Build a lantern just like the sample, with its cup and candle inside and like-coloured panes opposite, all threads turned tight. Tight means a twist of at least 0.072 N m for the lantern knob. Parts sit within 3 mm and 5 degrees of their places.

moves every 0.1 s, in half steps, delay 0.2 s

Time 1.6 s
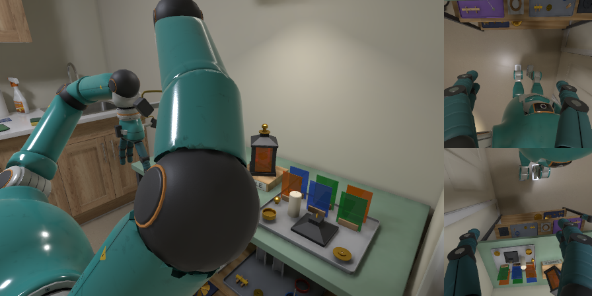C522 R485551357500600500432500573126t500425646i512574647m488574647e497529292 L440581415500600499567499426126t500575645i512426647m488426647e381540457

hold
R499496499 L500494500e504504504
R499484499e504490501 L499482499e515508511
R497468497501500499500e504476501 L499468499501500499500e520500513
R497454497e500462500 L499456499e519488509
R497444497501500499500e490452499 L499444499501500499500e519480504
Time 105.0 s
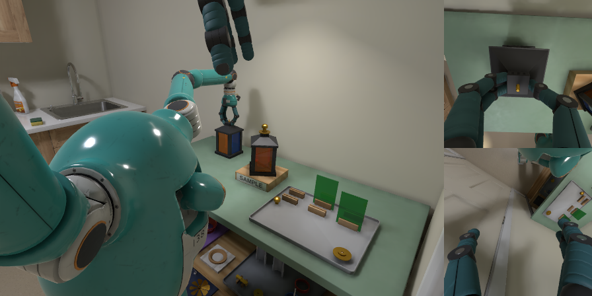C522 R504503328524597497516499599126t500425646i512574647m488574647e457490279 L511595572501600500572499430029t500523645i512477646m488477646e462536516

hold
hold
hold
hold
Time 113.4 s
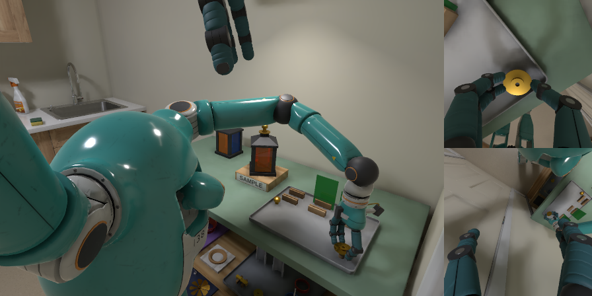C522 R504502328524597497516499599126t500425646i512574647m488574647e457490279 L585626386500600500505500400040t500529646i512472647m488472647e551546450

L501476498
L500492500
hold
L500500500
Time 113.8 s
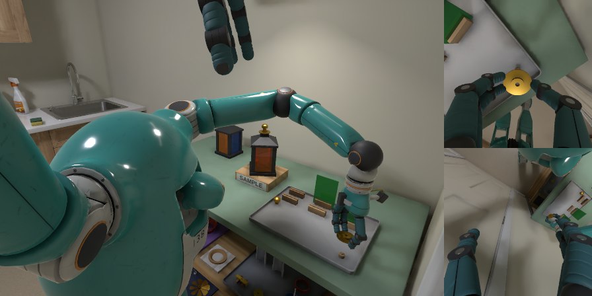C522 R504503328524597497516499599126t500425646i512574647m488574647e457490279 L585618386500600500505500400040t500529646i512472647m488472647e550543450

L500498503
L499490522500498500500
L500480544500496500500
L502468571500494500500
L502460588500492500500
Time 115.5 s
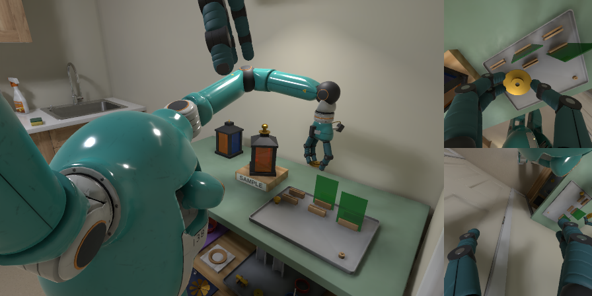C522 R505503328524597497516499599126t500425646i512574647m488574647e457490279 L582591452501600500528500404040t500529646i512472647m488472647e520530498

L478468601502488501500
L476470599502488501500
L475472598500490500500
L472474599500490500500
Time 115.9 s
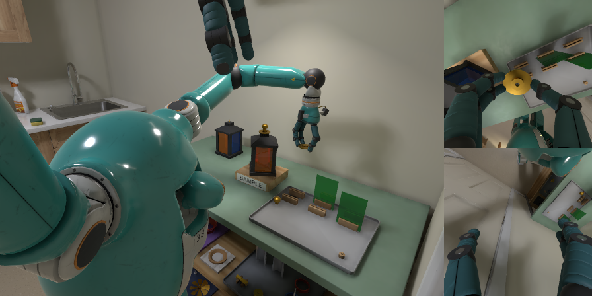C522 R504502328524597497516499599126t500425646i512574647m488574647e457490279 L577584474500600500536500407040t500529646i512472647m488472647e507530506

L469474599502488501500
L465476598502488501500
L463478597500488500500
L462480596500488500500
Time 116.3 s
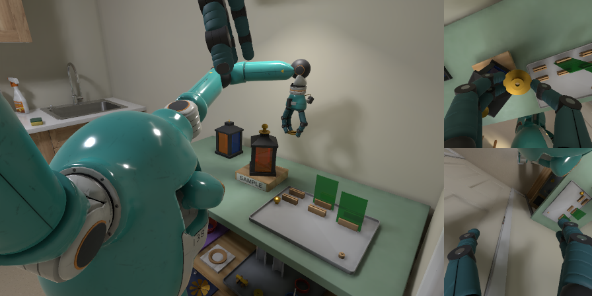C522 R504502328524597497516499599126t500425646i512574647m488574647e457490279 L571579496500600500544500410040t500529646i512472647m488472647e496530510

L456484594502488501500
L450488592503488500500
L445492591501488498500
L442494589500488500500e456510510
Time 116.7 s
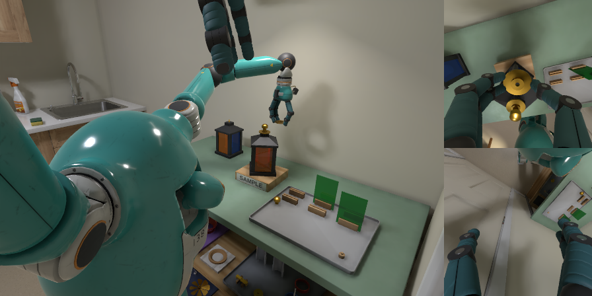C522 R505503328524597497516499599126t500425646i512574647m488574647e457490279 L561575517500600500552500415040t500529646i512472647m488472647e486530513

L437498585502490501500
L433502580502490501500
L427506578502488501500
L425508574500488500500
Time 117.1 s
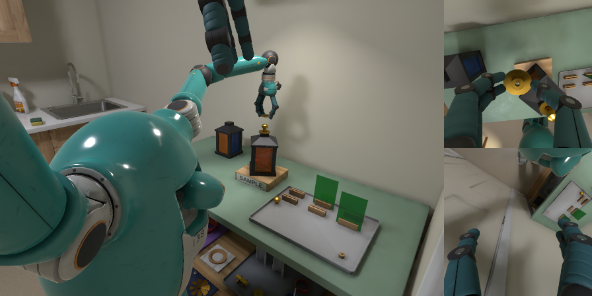C522 R505503328524597497516499599126t500425646i512574647m488574647e457490279 L548574536501600500559500419040t500529646i512472647m488472647e476532515

L422512572500490500500
L420516568500490500500e454512501
L418518564500490500500e456514500
L419520562502490501500e460510498
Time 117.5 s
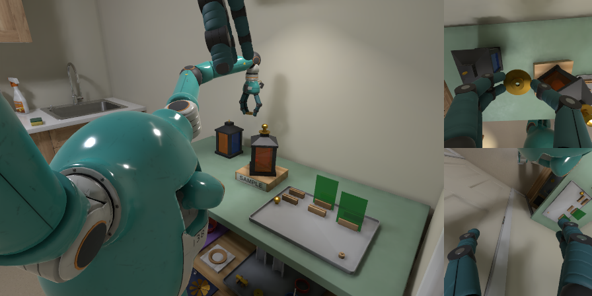C522 R504502328524597497516499599126t500425646i512574647m488574647e457490279 L531576552500600500565500424040t500529646i512472647m488472647e466533515

L425518554502490501500
L437514545500492500500
L453512533
L469508522502496501500
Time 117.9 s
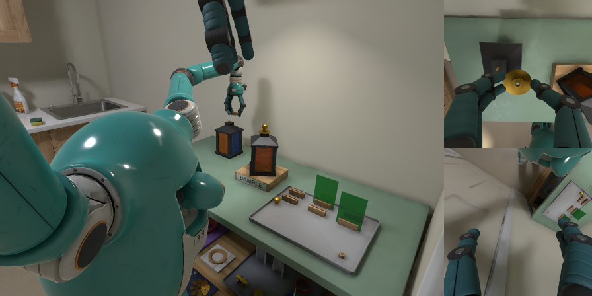C522 R504502328524597497516499599126t500425646i512574647m488574647e457490279 L514580565501600500571500429040t500529646i512472647m488472647e459534515

L486504512
hold
hold
hold
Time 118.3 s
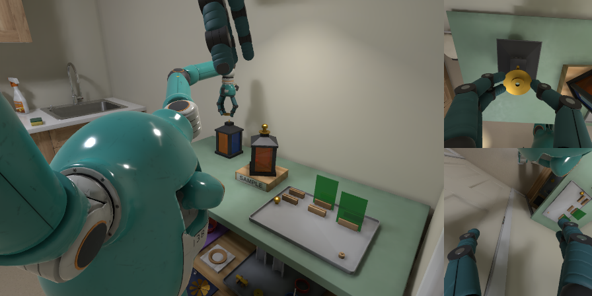C522 R504503328524597497516499599126t500425646i512574647m488574647e457490279 L509582569500600501573500431040t500529646i512472647m488472647e458535515

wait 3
L507504508498500499500
L515508513496500499500
L515512513
L508516509
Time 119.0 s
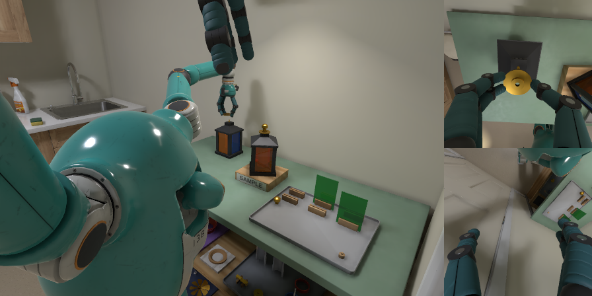C522 R504502328524597497516499599126t500425646i512574647m488574647e457490279 L510583570500600500573500431040t500529646i512472647m488472647e461535515

L502518504500500500500
L500520500
L500520500
L500520500
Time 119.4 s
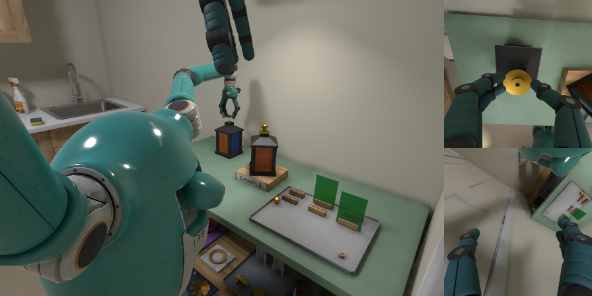C522 R504502328524597497516499599126t500425646i512574647m488574647e457490279 L511586572500600499572499431040t500529646i512472647m488472647e463535516

L500520500
L500520500
L500518500e499510502
L500514500e499510502
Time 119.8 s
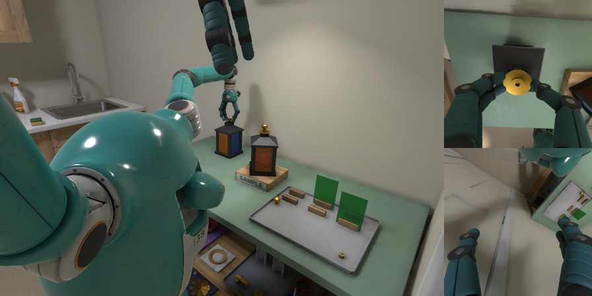C522 R504502328524597497516499599126t500425646i512574647m488574647e457490279 L511591572500600499572499431040t500529646i512472647m488472647e463536516

L500508500
hold
hold
L500504500
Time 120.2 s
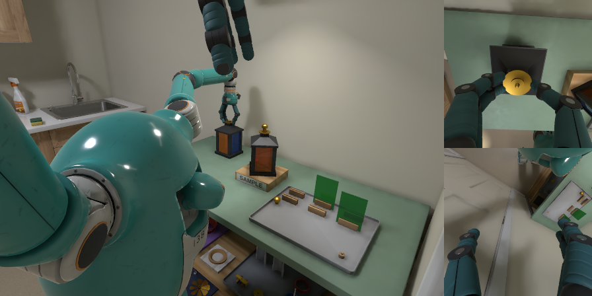C522 R504502328524597497516499599126t500425646i512574647m488574647e457491279 L511593572500600499572499431040t500529646i512472647m488472647e462537516

Lt500494499i500505499m500505499
L500502500t500498500i500502500m500502500
L500500500t500501500i500499500m500499500
L500500500t500502500i500498500m500498500
L500500500t500503500i500497500m500497500
Lt500504500i500496500m500496500
L500494500t500505500i500495500m500494500
L505472496i500497500m500496500
L516452492500498500500
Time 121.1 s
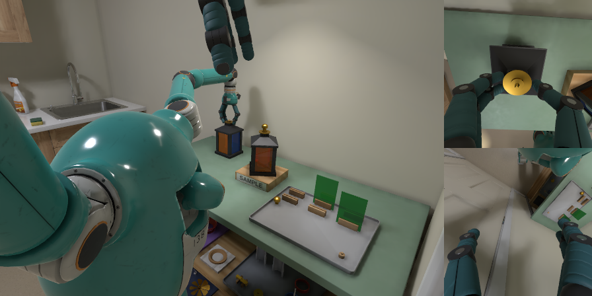C522 R504502328524597497516499599126t500425646i512574647m488574647e457491279 L512593572500600499572499431048t500533646i512468647m488468647e462537516

L543448475500484500500
L570456459500470500500
L587464450502462501500
L592470446502460501500
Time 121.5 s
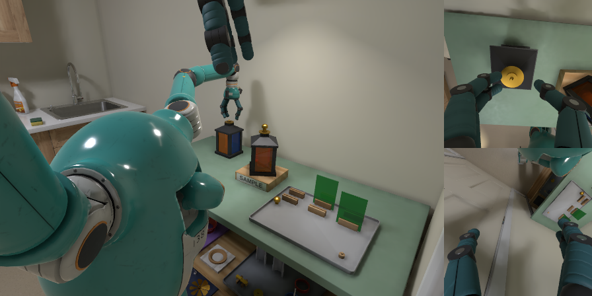C522 R504502328524597497516499599126t500425646i512574647m488574647e457491279 L518583568501600499578499437053t500536646i512466647m488465647e467534515

L590474442500460500500
L588476441498460499500
L587480435500458500500
L584484430500456500500
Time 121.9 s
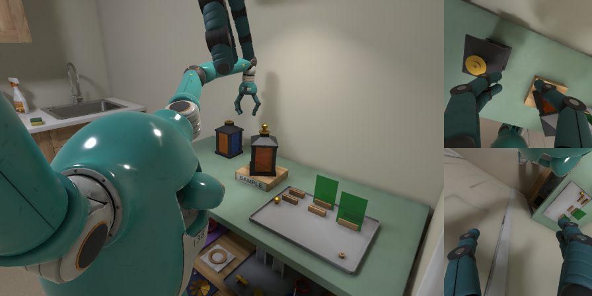C522 R505502328524597497516499599126t500425646i512574647m488574647e457491279 L538577556500600499593499463054t500536646i512466647m488465647e478531515

L579488427501454498500
L574490423501452498500
L571494418500450500500
L567500413500450500500
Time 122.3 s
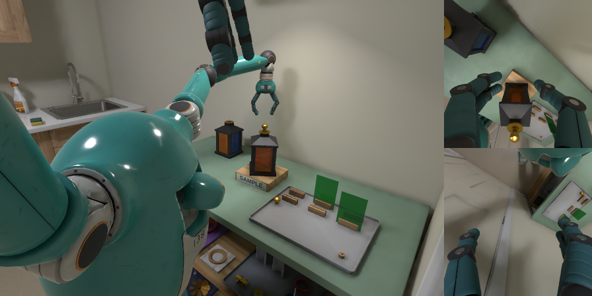C522 R505502328524597497516499599126t500425646i512574647m488574647e457491279 L556574540501600500600499496054t500536646i512466647m488465647e488531513

L558508408500450500500
L550514405500450500500e532494487
L540520402501450498500e527490487
L530524398500448497500
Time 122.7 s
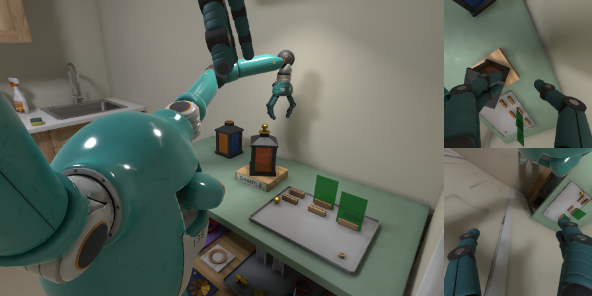C522 R505503328524597497516499599126t500425646i512574647m488574647e457490279 L569574521500600500594500533054t500536646i512466647m488465647e497530510

L515536399498450499500
L502542400500454500500
L490548403500458500500
L480550406498460499500
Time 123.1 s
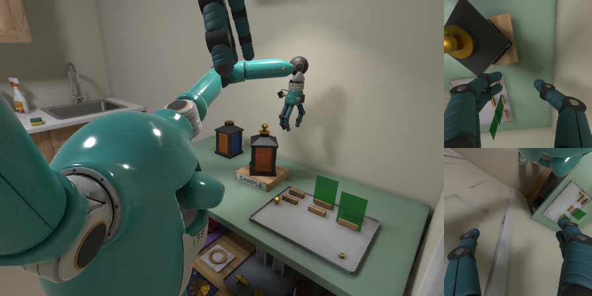C522 R505503328524597497516499599126t500425646i512574647m488574647e457490279 L575581499501600501576499565054t500536646i512466647m488465647e501529509

L471552411498462499500
L464556414497466500500
L459558418497468500500
L457560421500470500500
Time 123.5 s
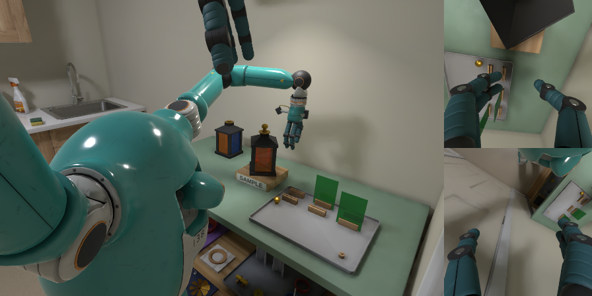C522 R504502328524597497516499599126t500425646i512574647m488574647e457490279 L570592478501600501554499584054t500536646i512466647m488465647e501531509

L454560421500470500500
L453562426497472500500e522500491
Re500500500 L459562435497476500500
L466558448500480500500
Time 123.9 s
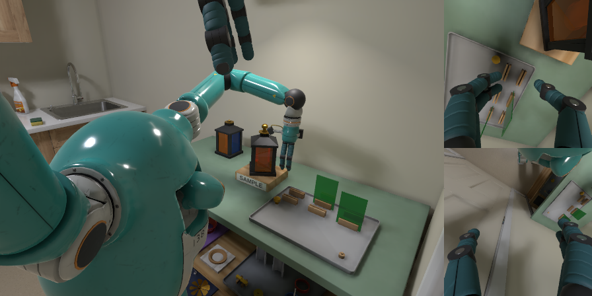C522 R505503328524597497516499599126t500425646i512574647m488574647e457490279 L560605460500600501534499594054t500536646i512466647m488465647e505532507

L475556467499488502500
L491534481498496499500e515504493
L495522494e508496496
hold
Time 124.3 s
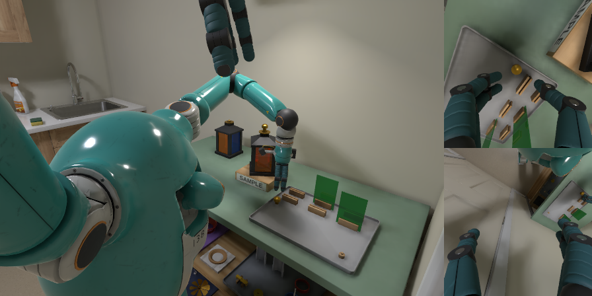C522 R505502328524597497516499599126t500425646i512574647m488574647e457490279 L554617451500600501522499597054t500536646i512466647m488465647e510534505

hold
hold
hold
hold
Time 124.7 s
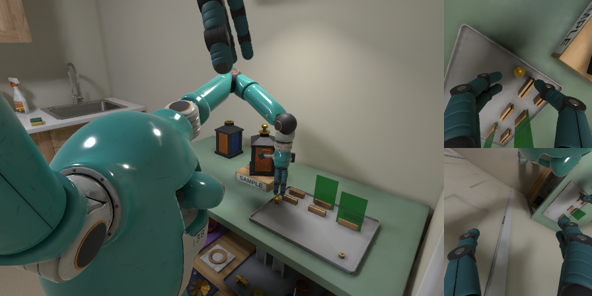C522 R504503328524597497516499599126t500425646i512574647m488574647e457490279 L553619450500600501522499597054t500536646i512466647m488465647e511534505

hold
L499516504t500495500i500505500m500506500
L498534509498498499500
L498546506t500494500i500505500m500506500
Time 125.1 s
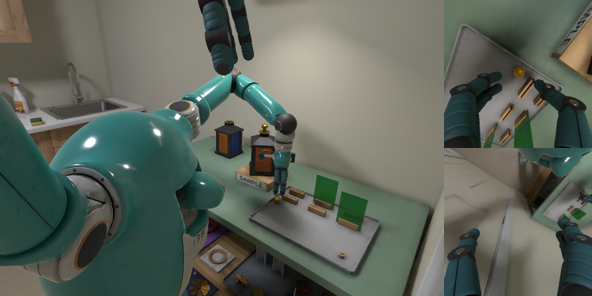C522 R504502328524597497516499599126t500425646i512574647m488574647e457490279 L553620450500600501522499597052t500535646i512466647m488466647e511534505

L499546502t500494500i500505500m500506500
L500538500t500494500i500505500m500506500
L500528500t500494500i500505500m500506500
Lt500494500i500505500m500506500
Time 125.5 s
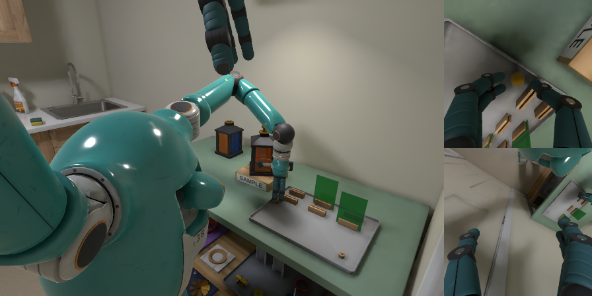C522 R505503328524597497516499599126t500425646i512574647m488574647e457490279 L553630451500600500521500598037t500528646i512473647m488474647e513537505

L500504500t500494500i500505500m500506500
Lt500494500i500505500m500507500
Lt500494500i500505500m500507500
Lt500494500i500505500m500507500
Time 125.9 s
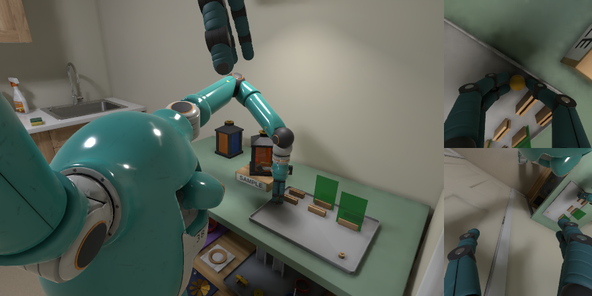C522 R504502328524597497516499599126t500425646i512574647m488574647e457490279 L553632451500600500521500598024t500520646i512478647m488481647e514538504

Lt500500499i500505500m500502499
Li500506500
Lt500494498i500502499m500505498
Lt500489497i500503498m500508498
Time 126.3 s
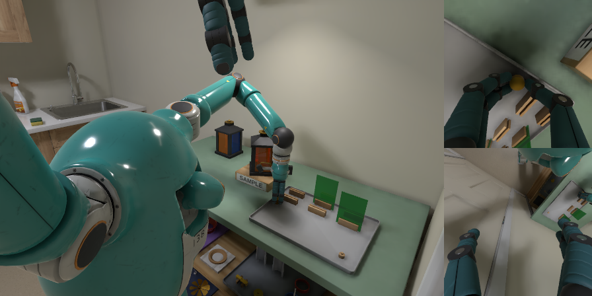C522 R504503328524597497516499599126t500425646i512574647m488574647e457490279 L553632451500600500521500598020t500520646i512483647m488484647e513538504

Lt500487497i500504498m500509498
Lt500490497i500506498
L500496500
L500484500m500510497
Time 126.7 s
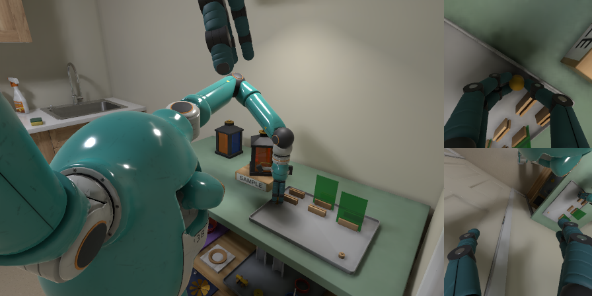C522 R504502328524597497516499599126t500425646i512574647m488574647e457490279 L553632451500600500521500598017t500517646i512482647m488484648e513538504

L500468500
L500452500
L500444500
L500448500t500489496i500507497m500511496
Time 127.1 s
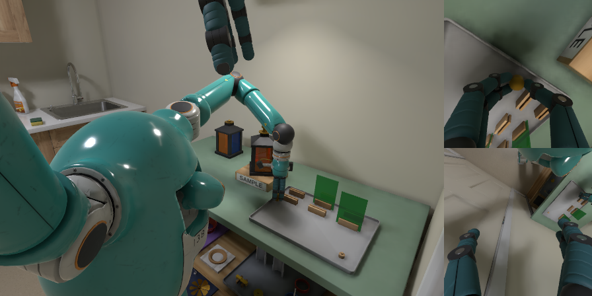C522 R504502328524597497516499599126t500425646i512574647m488574647e457490279 L553625451501600500521500598017t500518646i512482647m488484648e511536505

L500462500t500488495i500508497
L500478500i500509497m500512495
Li500508497
hold
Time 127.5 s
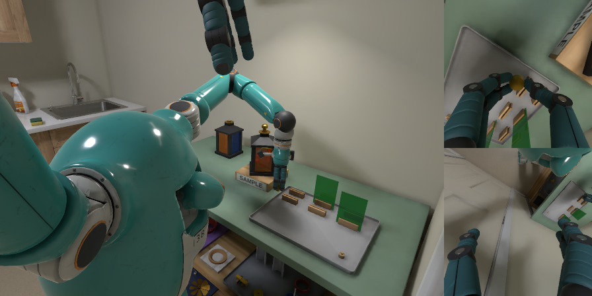C522 R504502328524597497516499599126t500425646i512574647m488574647e457490279 L553617451501600500522500598017t500517646i512483646m488484648e508533506

hold
L502474501
L504444508
L511422523500496500500
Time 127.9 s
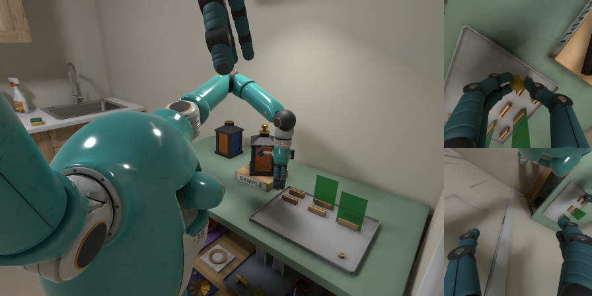C522 R505503328524597497516499599126t500425646i512574647m488574647e457490279 L553615451500600500522500598017t500517646i512483646m488484647e507533506

L519412539502490501500
L527416557502480501500
L532428571500472500500
L534438582500468500500
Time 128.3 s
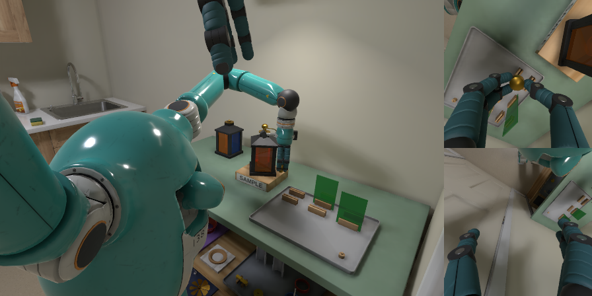C522 R504502328524597497516499599126t500425646i512574647m488574647e457490279 L557597460500600500514500599017t500517646i512483646m488484647e501530509

L533444589500468500500
L530450591502466501500
L524452595502464501500
L515456598503462500500
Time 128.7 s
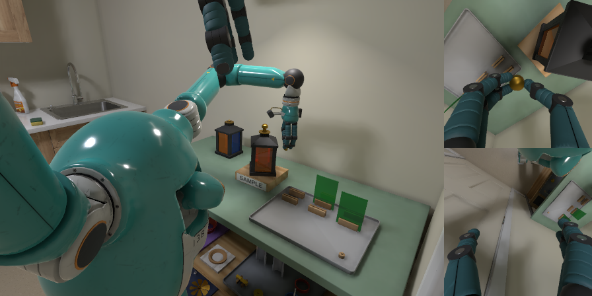C522 R504503328524597497516499599126t500425646i512574647m488574647e457490279 L564584479500600500489500599017t500517646i512483646m488484647e496530510

L505460601501462498500
L494466602500458500500
L486472604502456501500
L474480603503454500500
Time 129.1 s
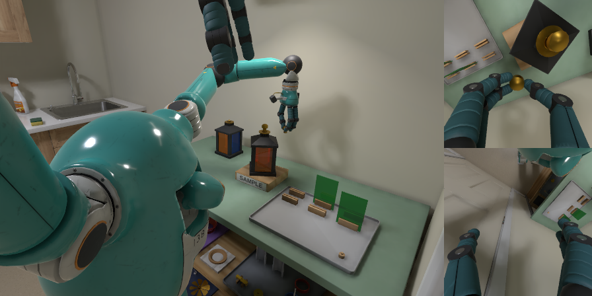C522 R504502328524597497516499599126t500425646i512574647m488574647e457490279 L565575501500600499460501592017t500517646i512483646m488484647e492530512

L464486600503454500500
L452492599502454501500
L447496595500454500500e463510510
L442500592501454498500e460514510
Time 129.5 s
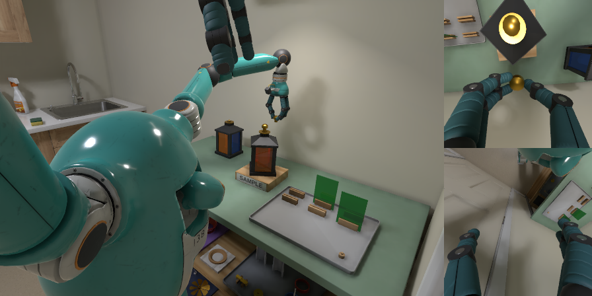C522 R504502328524597497516499599126t500425646i512574647m488574647e457490279 L558572523499600499431500572017t500517646i512483646m488484647e485530513

L437504588503456500500
L431510586502456501500
L429514582502458501500
L426516577500460500500
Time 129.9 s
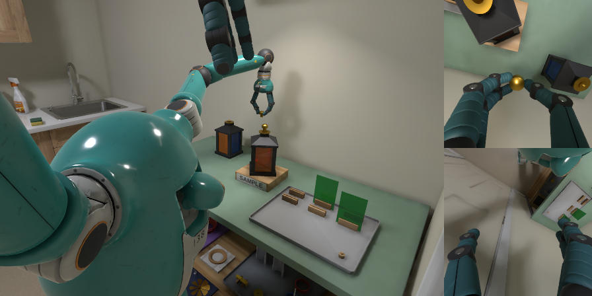C522 R504502328524597497516499599126t500425646i512574647m488574647e457490279 L544573543500600499411500545017t500517646i512483646m488484647e477532515

L423518575500462500500
L421522571502460501500e463512503
L421524566502460501500e466516502
L427524558501464498500
